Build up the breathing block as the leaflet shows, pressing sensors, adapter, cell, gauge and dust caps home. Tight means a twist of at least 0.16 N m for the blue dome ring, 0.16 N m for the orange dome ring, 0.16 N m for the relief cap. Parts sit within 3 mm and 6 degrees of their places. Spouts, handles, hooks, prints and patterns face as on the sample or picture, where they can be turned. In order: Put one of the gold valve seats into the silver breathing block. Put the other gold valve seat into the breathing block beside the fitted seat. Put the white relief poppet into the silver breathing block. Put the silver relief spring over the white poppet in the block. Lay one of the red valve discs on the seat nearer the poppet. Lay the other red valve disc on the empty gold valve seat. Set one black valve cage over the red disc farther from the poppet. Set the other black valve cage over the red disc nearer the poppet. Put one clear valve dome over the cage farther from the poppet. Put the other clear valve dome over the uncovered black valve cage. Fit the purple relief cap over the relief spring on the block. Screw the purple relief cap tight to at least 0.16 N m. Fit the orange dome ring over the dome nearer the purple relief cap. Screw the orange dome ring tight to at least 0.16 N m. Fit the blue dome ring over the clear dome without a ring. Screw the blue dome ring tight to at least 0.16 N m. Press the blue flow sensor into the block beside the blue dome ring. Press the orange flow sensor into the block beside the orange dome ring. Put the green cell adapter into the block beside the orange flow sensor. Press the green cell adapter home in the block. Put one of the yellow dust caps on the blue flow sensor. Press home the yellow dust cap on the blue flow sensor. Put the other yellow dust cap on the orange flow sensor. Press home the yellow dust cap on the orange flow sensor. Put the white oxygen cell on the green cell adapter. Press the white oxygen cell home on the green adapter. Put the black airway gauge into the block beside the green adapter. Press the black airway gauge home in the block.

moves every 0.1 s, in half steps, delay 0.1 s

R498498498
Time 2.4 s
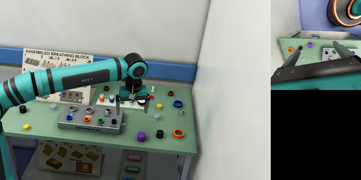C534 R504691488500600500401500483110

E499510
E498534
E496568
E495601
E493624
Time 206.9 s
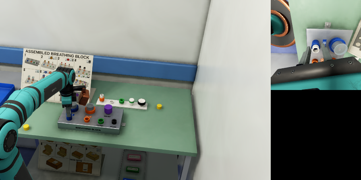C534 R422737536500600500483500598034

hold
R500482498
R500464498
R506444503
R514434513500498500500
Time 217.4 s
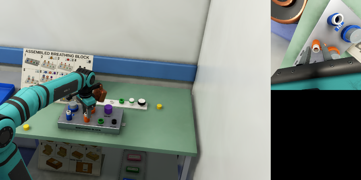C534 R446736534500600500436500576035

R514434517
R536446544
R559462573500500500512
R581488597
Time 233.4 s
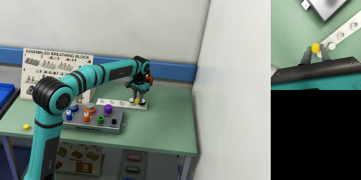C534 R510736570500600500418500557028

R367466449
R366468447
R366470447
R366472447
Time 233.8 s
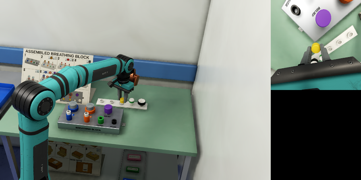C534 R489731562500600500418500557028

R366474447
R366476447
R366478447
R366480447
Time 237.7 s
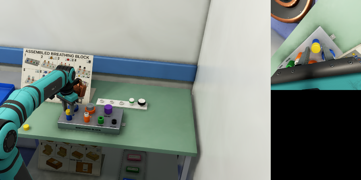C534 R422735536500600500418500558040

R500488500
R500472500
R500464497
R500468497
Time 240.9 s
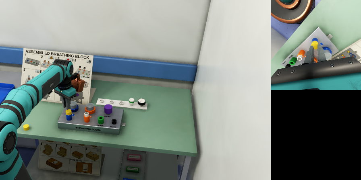C534 R419727536500600500418500558021

R374528474
R370536472
R370540472500500503500
R372546471
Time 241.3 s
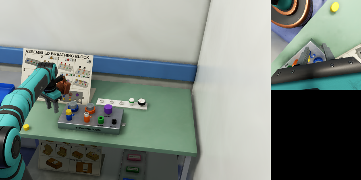C534 R400730532501600500418501558044

R373550472
R377556475
R391558477
R408560481
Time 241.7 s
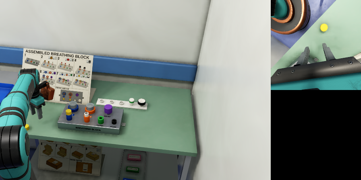C534 R380738528501600500418501558044

R438552485
R463542489
R484526494
hold
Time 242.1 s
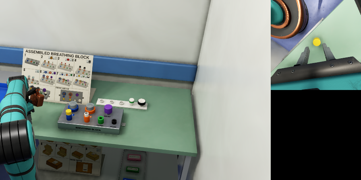C534 R368747526501600500418501558044

hold
hold
hold
R499506498
R497514500
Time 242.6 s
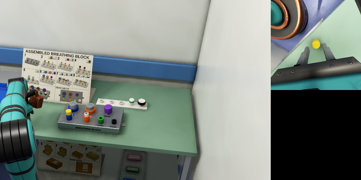C534 R368749526500600500418500558044

R497522500
R499526498
R500526497
R500522497
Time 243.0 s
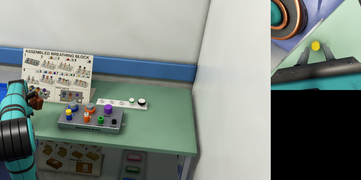C534 R367752526500600500418500558044

R500516497
hold
R500504497
hold
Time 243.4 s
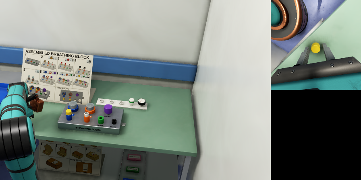C534 R367755526500600500418500558044

R500500500500500500480
hold
hold
hold
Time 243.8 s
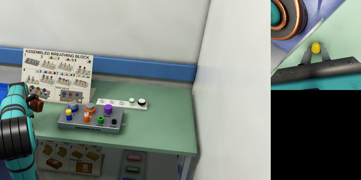C534 R367755526500600500418500558028

hold
R500498497500500500496
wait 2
R503484498
R509466499
R528438502502502499500
R550418504502504499500
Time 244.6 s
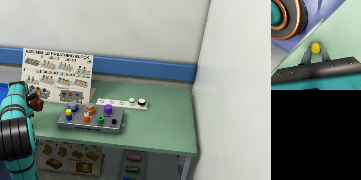C534 R368753526500600500418500558028

R576410507500508500500
R597414509500510500500
R614422510500512500500
R624432511502512499500
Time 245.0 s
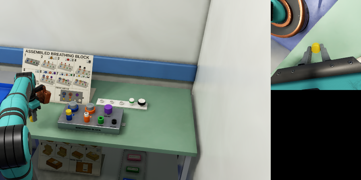C534 R380739527499600500421500561028

R630440513500512497500
R632448513500512497500
R635454514500512497500
R638460512499512498500
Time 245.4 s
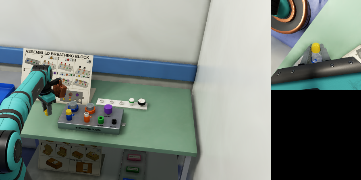C534 R400730529499600500425499566028

R639466514500512497500
R641474513499514499500
R641482514500514497500
R640492513500514497500
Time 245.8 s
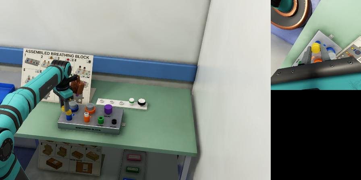C534 R421725532499600500430500571028

R629504513501512499500
R611516510501510499500
R580524507
R548526502500504497500
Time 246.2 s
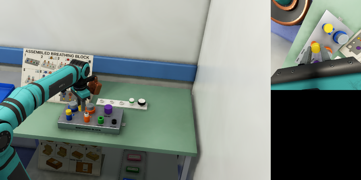C534 R441725534499600500435499576028

R523520501
hold
hold
hold
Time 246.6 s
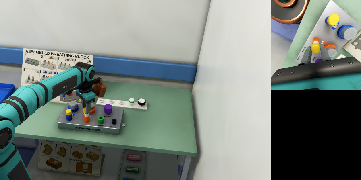C534 R446729534500600500436500577028

hold
R500506497
R498512499
R498518499
R498520499
R501522498
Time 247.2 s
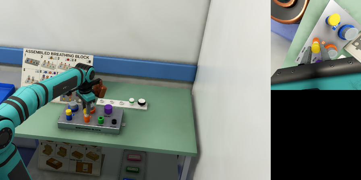C534 R446730534500600500436500577028

R501520498
R500516497
R498512499
hold
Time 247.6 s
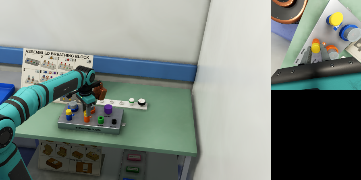C534 R446734534500600500436500577028

hold
hold
hold
R500500497500500500513
hold
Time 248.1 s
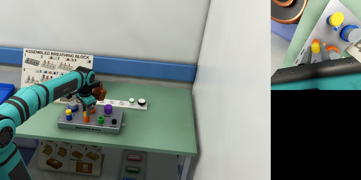C534 R446735534500600500436500577028

hold
hold
R500494500
R500480500
R500466500
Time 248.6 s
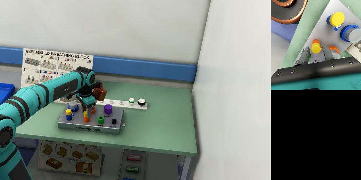C534 R446735534500600500436500577041

R500464497
R500472497
R500484497
hold
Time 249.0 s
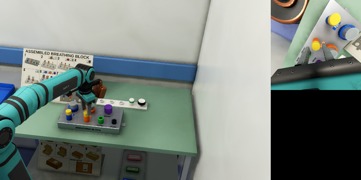C534 R446730534500600500436500577041

hold
R500498497502500501472
hold
hold
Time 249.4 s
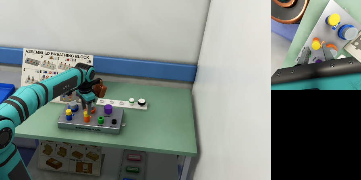C534 R446730534500600500436500577033

R498498499500500500500
hold
R498504499
R500510497
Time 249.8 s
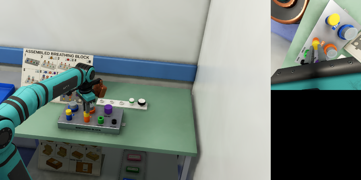C534 R446730534500600500436500577013

R500516497
R500518497
R498518499
R498524499
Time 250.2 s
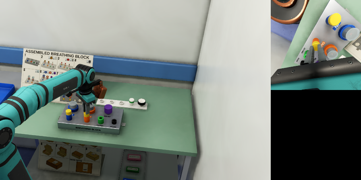C534 R446731534500600500436500577013

R500528500
R498532499
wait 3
R500516500
R500498500
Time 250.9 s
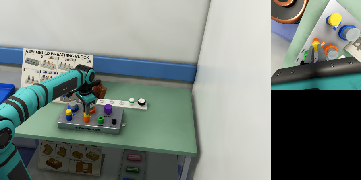C534 R446732534501600501436500577013

R502474501
R506454505
R529454524500504500500
R554472545500508500532
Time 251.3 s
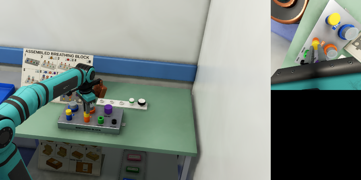C534 R446729535500600500436500577013

R582494570500510500500
R599508585500512500500
R608514592500514500500
R610518593500514500500
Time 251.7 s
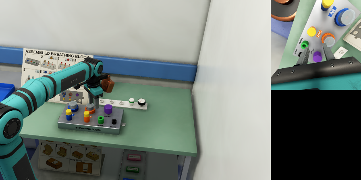C534 R456726544500600500440500580045

R609522594500514500500
R609522595501514498500
R609524597501514498500
R609526596501514498500
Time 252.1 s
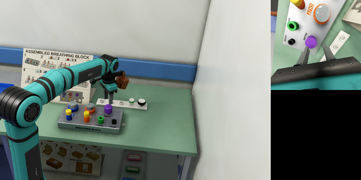C534 R474730559499600500446500584045

R608530595501514498500
R606534592501514498500
R597536584501514498500
R585538575500512500500
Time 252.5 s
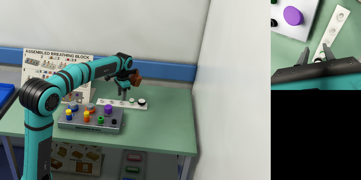C534 R492735575500600500453500588045

R562536554
R540530533
R519518516501502498500
hold
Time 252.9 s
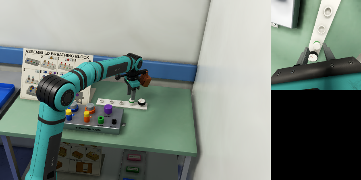C534 R503741585499600499457500590045

hold
hold
R499498497
hold
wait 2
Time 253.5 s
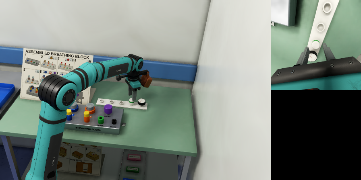C534 R504742586500600500458500591045

hold
R497496497
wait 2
R499504497
R499512497
R499522497
R498526499
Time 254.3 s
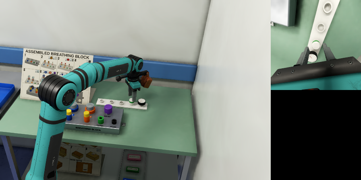C534 R504744586500600500458500591045

R496526498
R498522499
R499516497
R499508497
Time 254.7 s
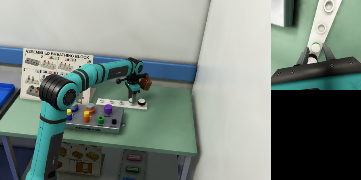C534 R504748586500600500458500591045

hold
hold
R498498499502500501480
hold
